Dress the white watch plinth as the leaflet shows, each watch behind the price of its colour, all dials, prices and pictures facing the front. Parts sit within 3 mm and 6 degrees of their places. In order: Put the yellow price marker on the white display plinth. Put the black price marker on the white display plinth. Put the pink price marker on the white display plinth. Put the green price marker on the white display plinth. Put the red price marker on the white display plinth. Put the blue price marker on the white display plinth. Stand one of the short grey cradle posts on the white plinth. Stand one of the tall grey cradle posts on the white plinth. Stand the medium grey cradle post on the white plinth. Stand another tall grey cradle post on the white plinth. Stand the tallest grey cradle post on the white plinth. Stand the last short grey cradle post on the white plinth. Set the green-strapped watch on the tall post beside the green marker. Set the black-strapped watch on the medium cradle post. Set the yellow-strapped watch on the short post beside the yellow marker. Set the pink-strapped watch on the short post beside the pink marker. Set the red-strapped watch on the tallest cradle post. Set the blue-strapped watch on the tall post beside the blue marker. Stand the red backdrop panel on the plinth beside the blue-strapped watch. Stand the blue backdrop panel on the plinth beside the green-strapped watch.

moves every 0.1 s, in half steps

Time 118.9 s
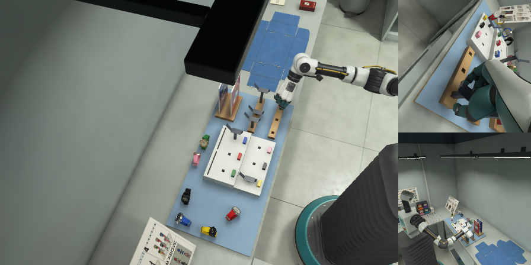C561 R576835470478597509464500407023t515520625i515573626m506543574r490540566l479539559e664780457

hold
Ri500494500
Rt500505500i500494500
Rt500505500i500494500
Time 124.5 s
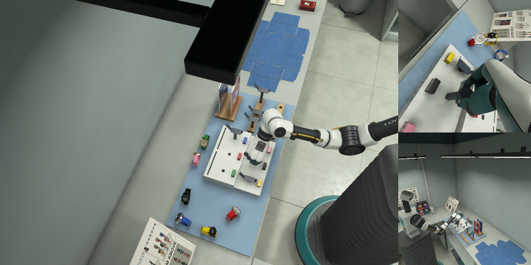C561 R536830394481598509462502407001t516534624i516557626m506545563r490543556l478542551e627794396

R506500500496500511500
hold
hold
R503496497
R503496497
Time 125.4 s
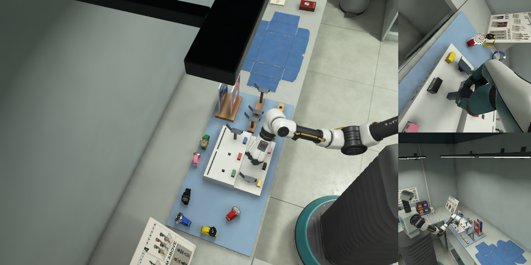C561 R537831395477597508462498407001t516534624i516557626m506545563r490543556l478542551e630797397

R504516499
R504510499
hold
hold
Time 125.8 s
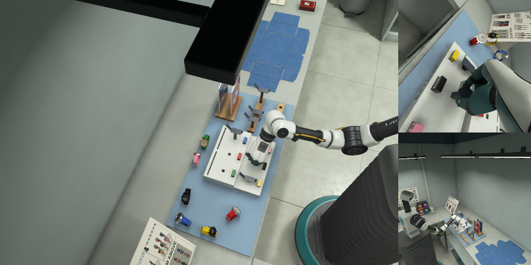C561 R538834395477597508462498407001t516535624i516557626m506545563r490543556l478542551e631797398

hold
Rt501506498i501494498
Rt500499500i500499500
Rt500498500i500502500
Rt500496500i499504500
Rt500490500i499512499m500500502r500499502l500499501
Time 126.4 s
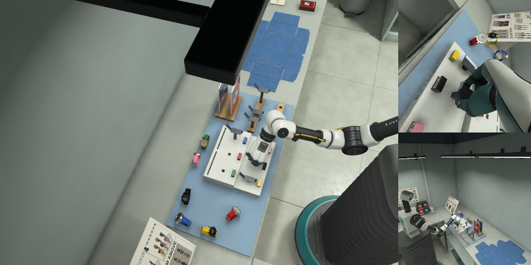C561 R538834395477597508462498407006t516531625i516560626m506545563r490543556l478542551e631797398

Rt500486500i499516499m500500504r500496504l501497503
Rt499490500i499512500m500499504r500499505l500499504
Rt500496500m500498508r500499503l501498504
Rm500499507r500501505l500499506
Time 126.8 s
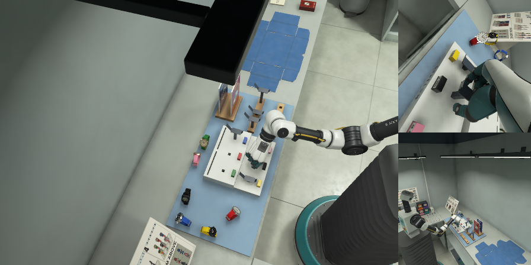C561 R538834395477597508462498407023t515520625i515574626m506543570r490541561l479540555e631797398

Ri500499500m500500506
R502486496
R502468496r500500502
R503454503
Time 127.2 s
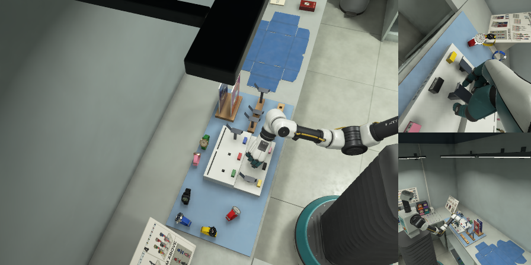C561 R538830395477597508462498407023t515521625i515573626m506543574r490541565l478539559e631797397

R503452513r500499501
R503458537501498504500r500499501
R504464566504498507500
R505472591506498510500
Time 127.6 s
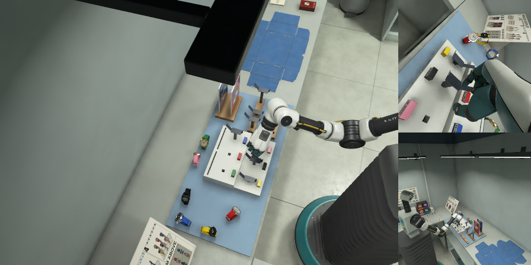C561 R538822405473596509463499407023t515521625i515573626m506543574r490540566l478539559e630796404

R506474603506498513500
R509476608506498513500
R507478610506500513500
R506482605506500513500
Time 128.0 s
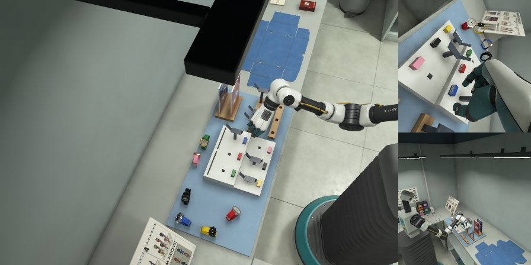C561 R539818428464592513464499407023t515521625i515573626m506543574r490540566l478539559e634793422

R508486598506498513500
R507494579505498509500
R505504551505500506500
R502508527
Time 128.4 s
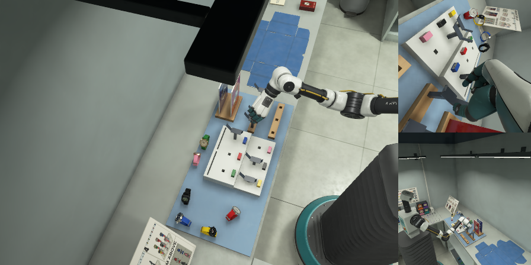C561 R539818443458589516465500406023t515521625i515573626m506543574r490540566l478539559e638789433

hold
hold
hold
R503516497498500501500
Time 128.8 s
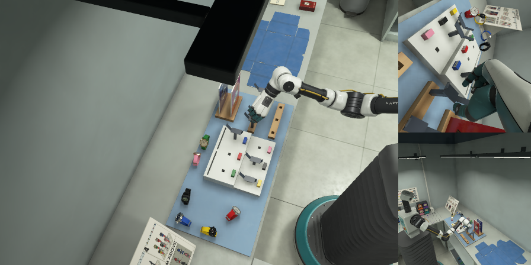C561 R539819444458589516465500406023t515521625i515573626m506543574r490540566l478539559e638789434

R503536497
R503544497
R502536499
R503524497
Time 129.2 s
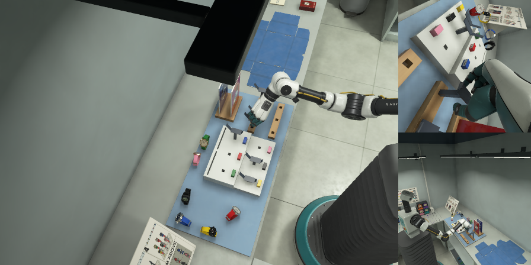C561 R539828444458589515465500406023t515521625i515573626m506543574r490540566l478539559e639790432

R502512496
hold
R502498499
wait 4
Rt500506500i500494500
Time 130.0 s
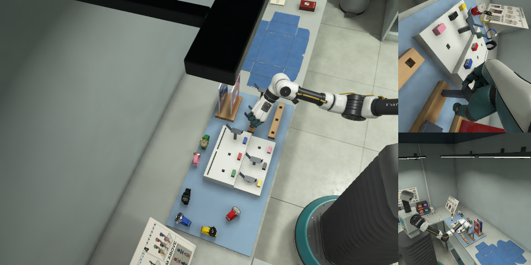C561 R539829444458589516465500406023t515521625i515573626m506543574r490540566l478539559e639791432

hold
Ri500494500
Rt499505500i500493500
Rt499505500i500494500
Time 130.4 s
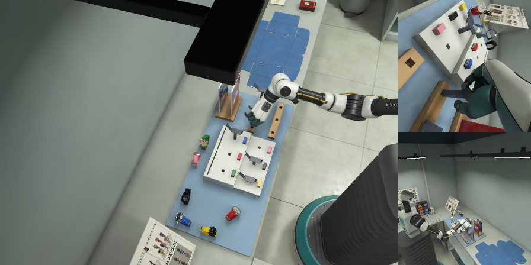C561 R539829444458589516465500406013t515527625i515566626m506543574r490540566l478539559e639791432

Ri500493500
Rt500505500i501493500
Rt500505500i501493500
Rt500505500i501493500
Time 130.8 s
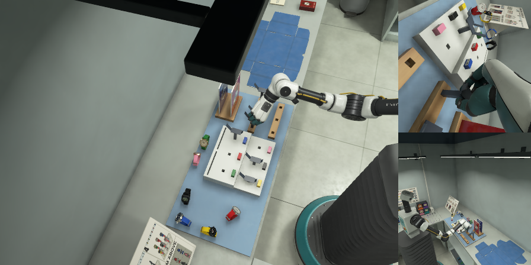C561 R539829444458589516465500406003t515533625i516558626m506544574r490540566l478539559e639791432

Rt500501499i500496499
Rt501505498i501493497m500500499r500500499
Rt501511496i502489495m500500497r500500497l501501498
Rt501513496i502488495
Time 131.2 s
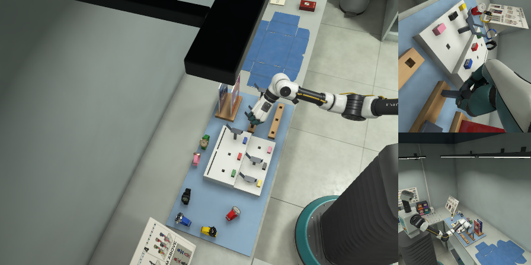C561 R539829444458589516465500406002t515533624i516556626m506544573r490540565l478539559e639791432

Rm500500497r500500497l501501497
R503486497m500500497r500500497
R503468497m500500497l500500498
R501456492m500500497r500500497l500500498
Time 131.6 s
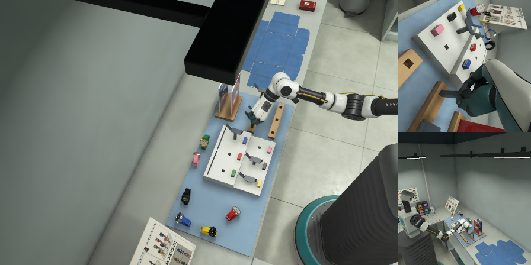C561 R539827444458589516465500406001t515534624i516556625m506544569r490540561l479540556e639791432

R496452477503500500500
R489448454506500500500m500500497r500500497l500501498
R481446426510500502500
R474448409510502502500m500500497r500501498l500501498
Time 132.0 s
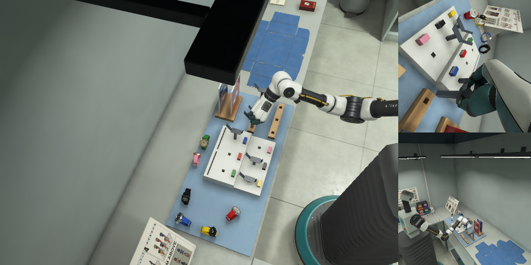C561 R538818438457589518465502406001t515534624i516556625m507544566r490540559l479541554e636792427

R468456401508502503500
R461468402507502505500m500501498r500501499l500501498
R454482400507500505500
R448492405504500505500t502511497m500501498r499501499
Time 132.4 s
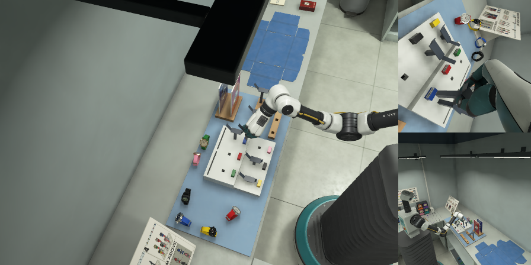C561 R529811416455586524464507407001t515534624i516556625m507545564r491541557l478542551e628793408

R440496406504500505500
R439500410505500506500
R435502409505500506500r500502499
R437508412505500506500
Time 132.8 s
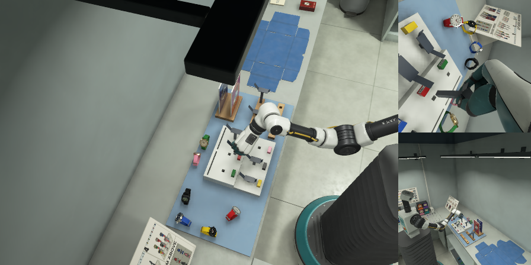C561 R515811397452584526463508407002t515534624i516556625m507545562r490542556l478542551e619786392

R440510417505500506500
R452516435
R470518459501500504500
R487516479
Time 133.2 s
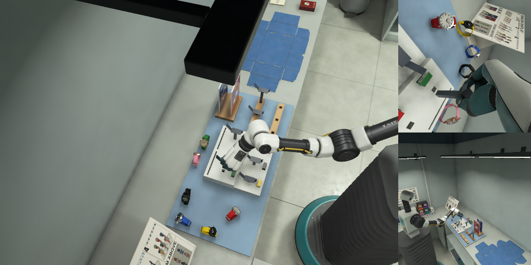C561 R504815384450582528463510407002t515534624i516556625m507545562r490543556l478542551e613778383

R498508491
hold
hold
R502502499503498500500
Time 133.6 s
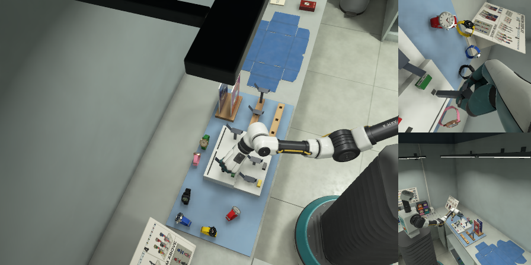C561 R504816383450582528463509407002t515534624i516556625m507545562r490543556l478542551e612778383

R502506499504496499500
R503506497
R503504497
R503504497
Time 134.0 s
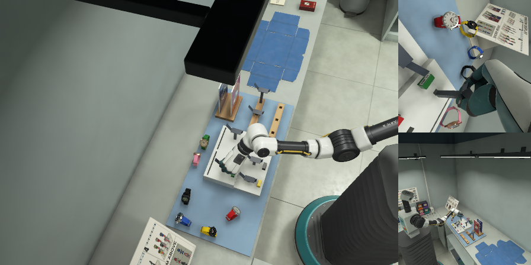C561 R504818383450581529465511407002t515534624i516556625m507545562r490543556l478542551e612778383

R503504497
R503502495
R505500493
R505496490
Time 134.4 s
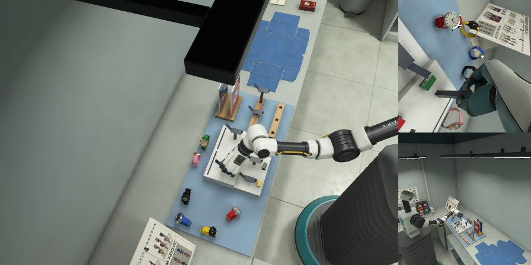C561 R504819382449581529465511407002t515534624i516556625m507545562r490543556l478542551e613778382

R505496490
R503496497495500497500
R501496504489502494500
R496496511485502492500
